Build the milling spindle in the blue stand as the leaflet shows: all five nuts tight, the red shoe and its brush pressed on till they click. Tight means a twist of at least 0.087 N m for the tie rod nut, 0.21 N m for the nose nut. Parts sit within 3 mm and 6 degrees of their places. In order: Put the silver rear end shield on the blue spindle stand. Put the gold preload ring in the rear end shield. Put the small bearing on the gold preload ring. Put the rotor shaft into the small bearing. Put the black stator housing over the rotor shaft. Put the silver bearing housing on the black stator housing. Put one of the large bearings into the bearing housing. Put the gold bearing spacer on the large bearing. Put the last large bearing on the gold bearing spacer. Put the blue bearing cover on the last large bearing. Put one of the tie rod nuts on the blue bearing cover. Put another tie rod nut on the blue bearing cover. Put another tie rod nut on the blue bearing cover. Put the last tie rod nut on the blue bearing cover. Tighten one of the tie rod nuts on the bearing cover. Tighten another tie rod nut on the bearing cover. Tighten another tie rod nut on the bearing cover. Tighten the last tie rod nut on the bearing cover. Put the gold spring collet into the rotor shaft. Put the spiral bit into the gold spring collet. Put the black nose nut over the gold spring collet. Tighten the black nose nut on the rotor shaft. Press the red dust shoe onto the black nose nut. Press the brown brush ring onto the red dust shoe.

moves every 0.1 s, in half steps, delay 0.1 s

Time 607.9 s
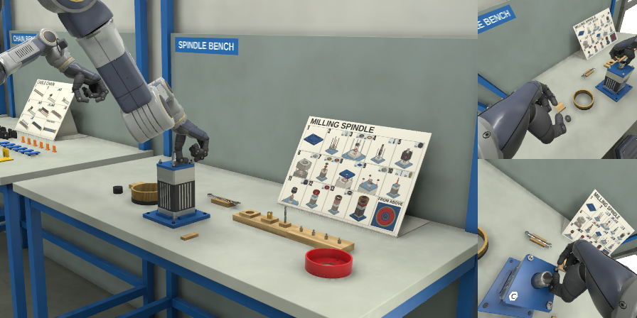C513 R469593640499600499579501562009t517530607i518564608m507544574r490541565l479540558e454545544 L386558693518594471414501449009t518470606i518436608m506456574r490460566l479461559e318542635

R503500497500420500500
R504498499503406501500l500499501
R504496499503406501500t500502500i500497500e557468476
R502498499503410501500t500502499i500497499
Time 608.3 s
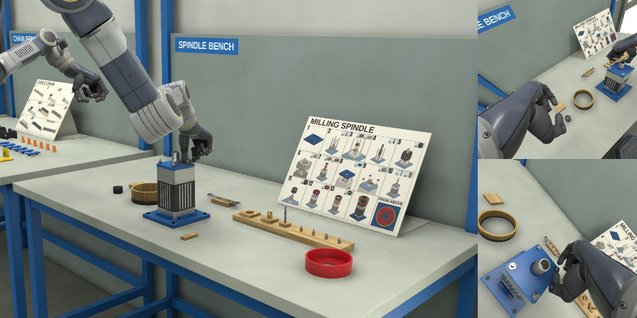C513 R469594640500600499534501594009t517530607i518564608m507544574r490541566l478539559e459544537 L386558693518594471414501449009t518470606i518436608m506456574r490460566l479461559e318542635

R502498499501414502500t500501500i500498500
R502498499501430502500t501503498i501497498r500500499
R500498500503462501500t500500501i500499500r500499500
R497502499t500502499i500497499r500500499
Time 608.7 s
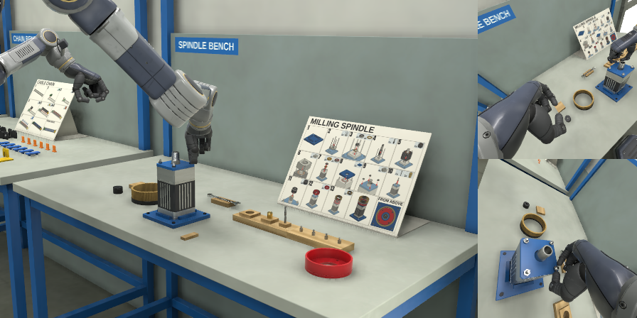C513 R469594640500600499478501598004t518533606i518560607m507544574r490540566l478539560e471535539 L387558693518594471414501449009t518470606i518436608m506456574r490460566l479461559e318542635

R499504496t500499501i500501501r501500500
R499504496t500503499i500497499r500500499l501500499
Rt500500501i500499501r500500501l501500500
R501502497t500504501i501496501
